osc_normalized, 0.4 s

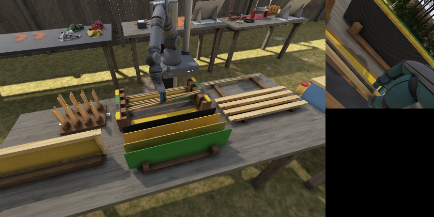R 512 -192 82, 0 2 -100, 100 -1 0, 15, tips 11 28 106, 18 55 107, 2 56 108. Base. Camera 1129 -328 613, -71 16 -69, 25 97 -3

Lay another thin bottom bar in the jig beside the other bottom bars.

[-0.001, -0.003, -0.006, 0.000, 0.000, 0.000, 0.99, 0.000, 0.000, 0.000, 0.000, 0.000, 0.000, 0.000, 0.000, 0.000, 0.000, 0.000, 0.000]
